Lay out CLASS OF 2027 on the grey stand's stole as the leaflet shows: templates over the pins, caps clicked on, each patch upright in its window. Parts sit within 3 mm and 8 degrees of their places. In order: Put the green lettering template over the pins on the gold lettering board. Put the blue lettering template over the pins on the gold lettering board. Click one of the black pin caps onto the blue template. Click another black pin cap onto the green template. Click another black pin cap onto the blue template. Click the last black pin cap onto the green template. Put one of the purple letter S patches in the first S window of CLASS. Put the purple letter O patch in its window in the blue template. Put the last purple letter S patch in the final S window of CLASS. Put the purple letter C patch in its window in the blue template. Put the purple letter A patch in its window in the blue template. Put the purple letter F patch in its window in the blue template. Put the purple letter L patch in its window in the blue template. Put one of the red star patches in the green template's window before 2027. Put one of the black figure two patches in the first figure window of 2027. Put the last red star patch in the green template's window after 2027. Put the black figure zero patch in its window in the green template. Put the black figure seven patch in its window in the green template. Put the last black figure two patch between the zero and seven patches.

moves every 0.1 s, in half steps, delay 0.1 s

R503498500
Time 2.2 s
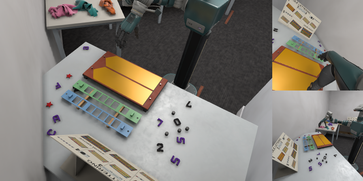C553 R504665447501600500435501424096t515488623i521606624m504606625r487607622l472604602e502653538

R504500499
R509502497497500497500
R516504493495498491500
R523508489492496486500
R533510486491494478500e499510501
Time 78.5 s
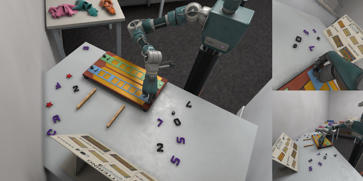C553 R536719401499600500498500400006t516535624i524554625m505558624r489543556l478542551e514685503

hold
hold
R502504501
R502500501
R502498501
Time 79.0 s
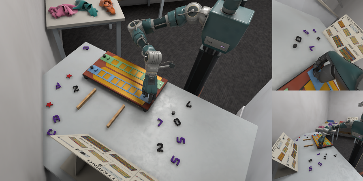C553 R536719401499600500498500400006t516535624i524554625m505558624r489543556l478542551e514685503

R502496501
R502496501
R502496501
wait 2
Rt500513496i498494498m500493497
Rt500499500i500499500m500499500
Ri500501500m500501500
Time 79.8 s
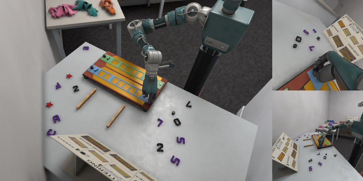C553 R536719401499600500498500400007t516534624i524555626m505559625r489543556l478542551e514685503

Rt500499500i500501500m500502500
Rt500499499i500502499m500502499
Rt500498499i500502499m500503499
Rt499494500i501512500m500507500r500498504l500499503
Rt499495501i499510500m501505501r500499503
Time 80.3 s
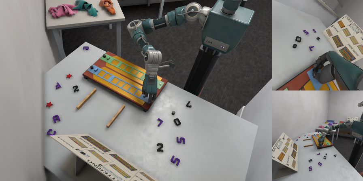C553 R536718401499600500498500400014t516531624i525558625m505562624r489543556l478541551e514685503

Ri499506500m501502501r500498507l501498506
Rr500500504
Rr500500504l500500503
Rt500501500l500500502
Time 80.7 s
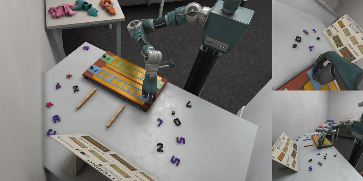C553 R536719401499600500498500400025t515527625i524567625m506566625r490541562l478539557e514685503

Rr500500502
Rl501500501
Rr500499501l501500501
R504494501t500498500i500502500m500502500
R504484501r500499501
R502478501m500502500
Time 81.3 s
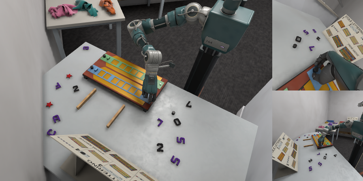C553 R536718401499600500498500400026t515527625i524568625m506567625r490541565l479539559e514684503

R504478499
R515482493500492500500
R533486486500480500500
R546494478500462500500
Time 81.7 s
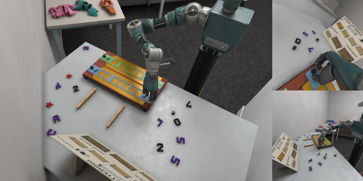C553 R537714400499600500502500400028t515526625i524568625m506568625r490540566l479539560e514684500

R553500477500440500500
R554504475500426500500
R553508477500422500500
R553510477500422500500
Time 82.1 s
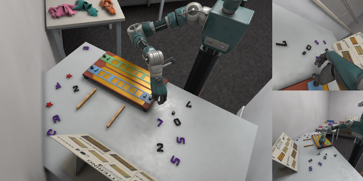C553 R547714395499600500539500408028t515526625i524568625m506568625r490540566l479539560e514685492

R554510475500422500500
R554510475500422500500
R553510477500422500500
R550512478500432500500
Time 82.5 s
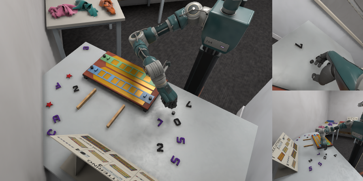C553 R558716390500600500583500444028t515526625i524568625m506568625r490540566l479539560e518687477

R546516478500450500500
R535520485500472500500
R522520493500488500500
R509514499
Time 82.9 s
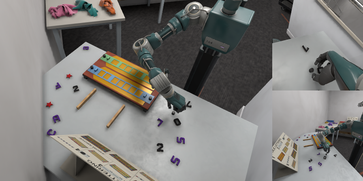C553 R567720385500600500598500480028t515526625i524569625m506568625r490540566l479539560e524688463

R504506499
hold
hold
hold
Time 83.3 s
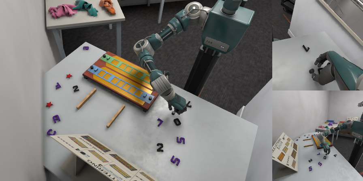C553 R568722385500600500598500481028t515526625i524568625m506568625r490540566l479539560e525689463

R502510501
R501522503499502502500
R503528503
R504526501
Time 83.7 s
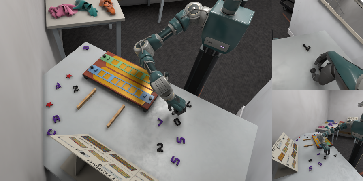C553 R568726385500600500598500480028t515526625i524568625m506568625r490540566l479539560e525691464

R502520501
R502514501
R502508501
hold
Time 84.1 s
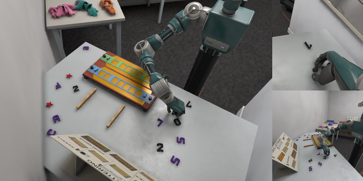C553 R568729385500600500598500480028t515526625i524568625m506568625r490540566l479539560e526692464

hold
Rt500504500i500498500m500497500
Rt500506500i500496500m500495500
Rt500506500i500496500m500495500
Rt500505500i500495500m500494500
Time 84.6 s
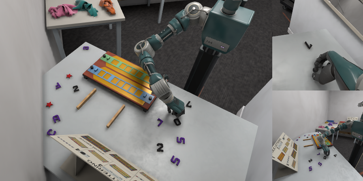C553 R568729385500600500598500480022t515529625i524567625m506566626r490540566l479539560e526692464

Rt500505500i500495500m500494500
Rt500505500i499495500m500494500
Rt500500499i499495500m500499499
Ri500497500m500500499
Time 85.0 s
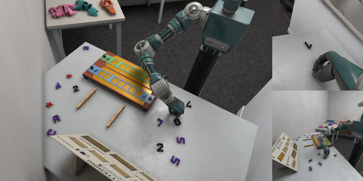C553 R568729385500600500598500480012t515533625i524560626m506560626r490540566l479539560e526692464

Rt500510497i500498499m500495498
Rt501516496i499497498m500493498r500500497l500500497
Rt501516496i499496498m500493498l501500497
R504498501t501514496i499494498m499492497r500500497
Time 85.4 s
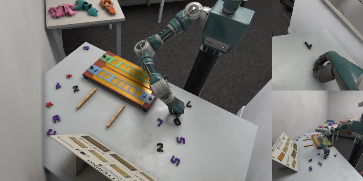C553 R568729385500600500598500480010t515535624i524560625m507559626r490540565l479539559e526692464

R504490501t501512496r500500497l501501498
R502480501l501500498e492486497
R501468503r500500497l500500498
R499462508500498500500t500513496r500501497l500500498
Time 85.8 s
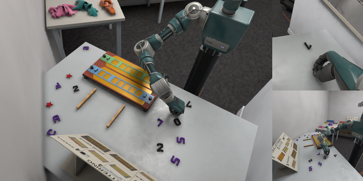C553 R568726385500600500598500480009t516535624i524560625m506559626r490540561l479540555e525690464

R491452531500488500500
R481448559500476500500r500501497l500501498
R470456583502458501500l500501498
R464468595502442501500t501515495i498493498m500491496r500501498
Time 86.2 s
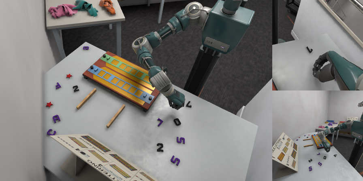C553 R564716393500600499600500493009t515535624i524560625m506559626r490541557l478540552e520686469

R462476599502434501500t501517494i498492497l500501499
R462480599502436501500t501518494m500490495r500502499e467458545
R465484598502448501500e458438557
R467488592503466499500e466452564
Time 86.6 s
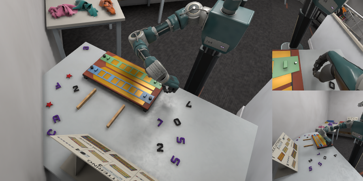C553 R557712412499600499595501533009t516535624i524559625m506559626r490542556l478541551e515681476

R476500566503482499500e483480553
R486512538
R496512516t500515495i499494498m499492497
Rt500513496i499495498m500493497
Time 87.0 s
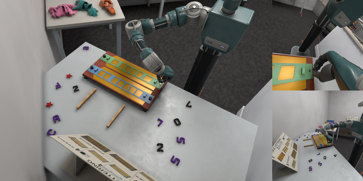C553 R551712427500600500588500548009t516535625i524559625m506559626r490543556l478542551e511675488

Rm500493497
hold
R504500501
R504506501
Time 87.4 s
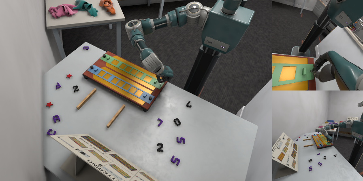C553 R551712427500600500588500548009t515535625i524560625m507559626r490543556l478542551e511675488

R502514501
R502518501
R502516501
R504514501
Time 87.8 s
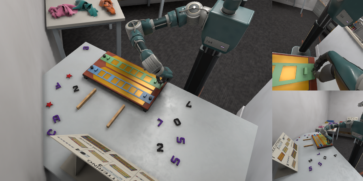C553 R551715427500600500588500548009t515535625i524560625m507559626r490543556l478542551e511676488

R504514501
R502512501
R502510501
Rt501515495i499494498m499492496
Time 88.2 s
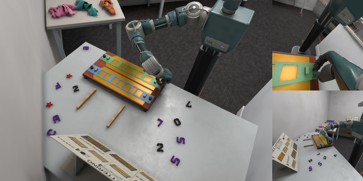C553 R551718427500600500588500548009t515535625i524560625m507559626r490543556l478542551e511677488

hold
hold
R504502499t501521492i498491497m500490495
R504504499t501522491m500489495
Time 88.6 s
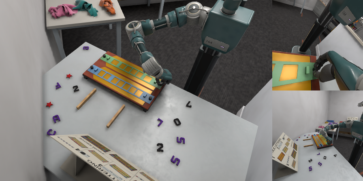C553 R551719427500600500588500548009t516535625i524559625m506558625r490543556l478542551e511677488

R504506501i498490497
R504506501t502525490i498489496m499488494
R504508501t502527489i498488496m499487494
R504510501
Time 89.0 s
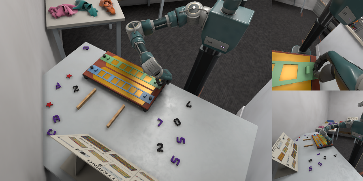C553 R551719427500600500588500548008t516535624i524559625m506558625r490543556l478542551e512677488

R504512501
R504512501
R504512501
R504500501
hold
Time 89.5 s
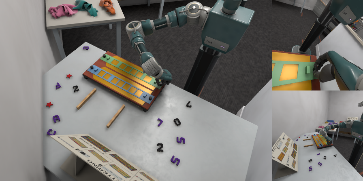C553 R551719427500600500588500548008t516535624i524559625m506557625r490543556l478542551e512677488

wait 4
R506500500
hold
R506498500
R506496500
hold
Rt501527488i497488495m500489495
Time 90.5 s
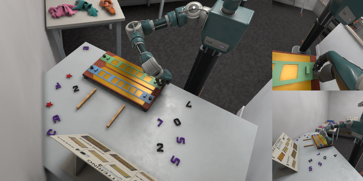C553 R551719427500600500588500548008t516535624i524559625m506557625r490543556l478542551e512677488

hold
hold
R504498501
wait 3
Rt500517494i499492497m499493497
Rt500503499i500499499m500499499
Rt500499500i500501500m500501500
Rt500499500i500502500m500501500
Rt500499500i500502500m500502500
R502500501t500499500i500503500m500503500
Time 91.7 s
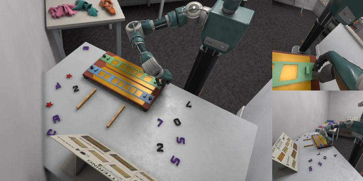C553 R551719427500600500588500548013t516532625i524561625m506559625r490543556l478542551e512677488

Rt500494499i500506500m500507500r500498502l500499501
Rt499494499i500504500r500499504l501497503
Rt499496500r500497504l501498505
Rt499499500r500499506l501499503
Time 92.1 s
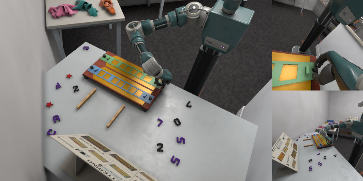C553 R551719427500600500588500548024t515527624i524566625m506566625r490542559l478539553e512677488

Rt500501500l500500502
Rr500500504l500500502
hold
Rr500500502l500500502
hold
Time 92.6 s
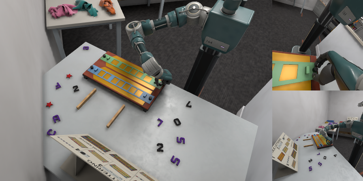C553 R551719427500600500588500548024t515527624i524566625m506566625r490540565l478539558e512677488

R504494501l501500502
R504486499
R504482499
R504488501
hold
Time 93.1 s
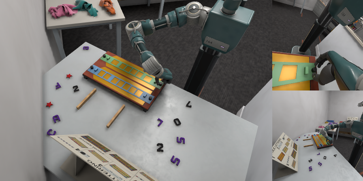C553 R551716427500600500588500548024t515527624i524566625m506566625r490540566l479539560e511677488

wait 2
Rt500499500i500501501
Rt500493502i499509503m500493495
Rt499480502i497523502m499482481
Rt500469500i494531499m499477462
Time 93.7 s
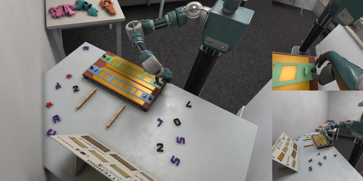C553 R551716427500600500588500548027t515525625i524570627m506564624r490540566l479539560e511677488

Rt500470497i495527496m500487460
Rt501480496i495516496m501499474
Rm501501488
hold
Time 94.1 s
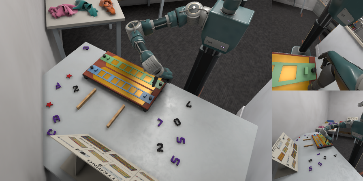C553 R551716427500600500588500548067t515491624i517603624m506544579r490540566l479539560e511677488

Rt500499500
hold
Rm500500499
hold
R504496499500502500500t500508502i499491502
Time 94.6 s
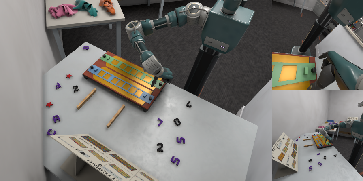C553 R551716427500600500588500548072t515488623i516606624m506544574r490540566l479539560e511677488

R503490497500514500500t500514502i499485502
R505482493500528500500t500515501i500484501
R510482478500550500500t500511500i500488500
R515486459498568499500t500509500i500489500
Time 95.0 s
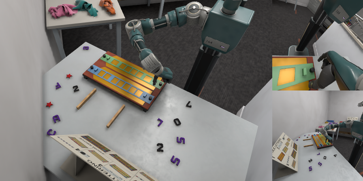C553 R552714425500600500594500534048t515503625i515589625m506544574r490540566l479539560e511676490

R518490445498578499500t500510500i500495500
R517494440500580500500t500504500i500495500
R519498441500578500500t500502500
R520500439498578499500t500502500i500498500e499500510
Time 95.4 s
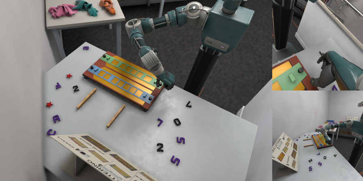C553 R555712412500600501596501471035t515511625i515580625m506544574r490540566l479539560e511676492

R520500439497580501500e499498502
R520500439497580501500i500497500e500500494
R520500439497580501500t500506499i500492499m500500498r500500498l500500498
R520500439497580501500t500501500i500501500m500500501r499500500l499500500
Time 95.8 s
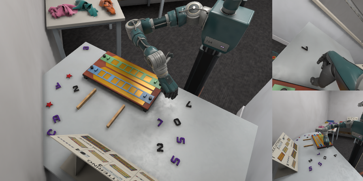C553 R559713399500600501564501423030t515515625i515576625m506544574r490540565l479539559e511676490

R520502439497578501500m500500501r500500501l500500501
R520500439496578501500
R520500439497580501500
R522500440497580501500
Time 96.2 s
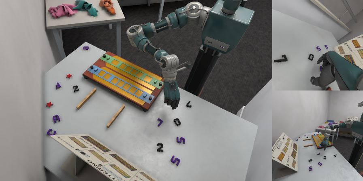C553 R562713386500600501511500401032t515514625i515579625m506544574r490540566l479539560e515681478

R520500439497580501500
R520500439499580502500
R520500439499580502500
R520500439499580502500
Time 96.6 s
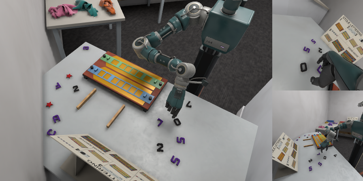C553 R566713373501600500454500411032t515514625i515579625m506544574r490540566l479539560e526687458

R519500441499580502500e578504402
R519502441499580502500e583490405
R520502439501580503500e579464405
R521504442501580503500e574436407
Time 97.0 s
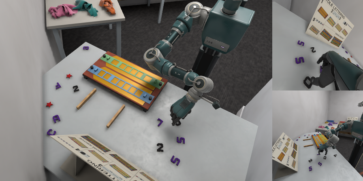C553 R569714360501600500413501451032t515514625i515579625m506544574r490540566l479539560e543684438

R519506441499578502500e578424413
R516510444499576502500e589426424
R514520454499560502500e589450443
R512528466497540501500e573472462
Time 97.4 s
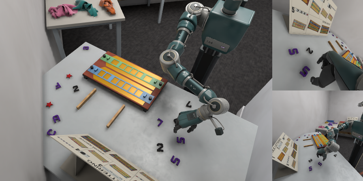C553 R572717348500600500400500502032t515514625i515579625m506544574r490540566l479539560e560670421

R506530483498520499500e546490478
R500522494e520496492
R499514502e505502498
Re501500498
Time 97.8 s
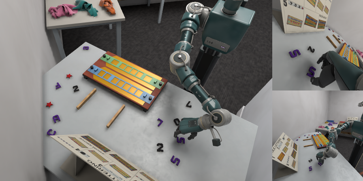C553 R573722345500600500401500512032t515514625i515579625m506544574r490540566l479539560e566669419

hold
hold
R501510503
R501522503e506498496
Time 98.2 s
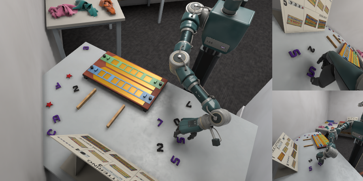C553 R573722345500600500401500511032t515514625i515579625m506544574r490540566l479539560e566669419

R503530503e508500496
R503526503
R501522503
R499514502
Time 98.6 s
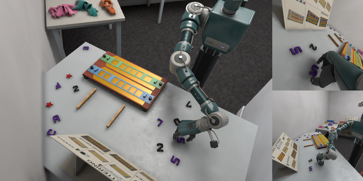C553 R573729346500600500401500511032t515514625i515579625m506544574r490540566l479539560e566670419

R501506503
hold
hold
Rt500503500i500497500
Rt500509500i500492500
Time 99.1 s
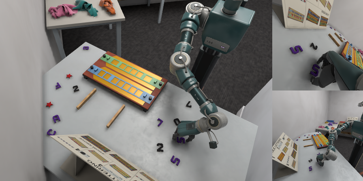C553 R573730346500600500401500511032t515514625i515579625m506544574r490540566l479539560e566671419

Rt500502500i500498500
Rt500507499i500494499m500500498r500500498l500500499
Rt500502499i500496499m500500499r500500499
Rt500507499i500492499m500500499r500500499l500500499
Rt500511498i501489498m500500497r500500497l501500497
